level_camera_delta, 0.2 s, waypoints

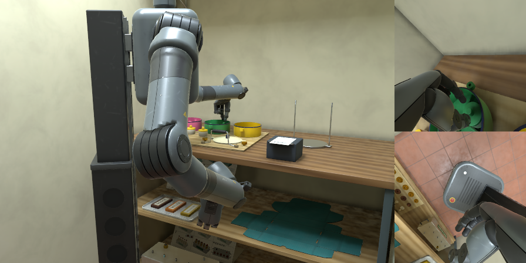R 47 493 1036, 0 36 93, -24 91 -34, 35, tips 17 21 124, 26 72 125, 6 73 124, -15 73 121. L 138 320 1813, 0 100 -1, 47 0 -88, 10, tips 17 -28 124, 25 -65 125, 6 -44 74, -13 -40 66. Base. Camera 1244, 0 21 98, 100 1 0

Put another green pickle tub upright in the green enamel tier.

R500500500500500500499t500500500i500500500m500500500r500500500 L471484477500503500501t500500500i500500500m500500500r500500500 B500500500
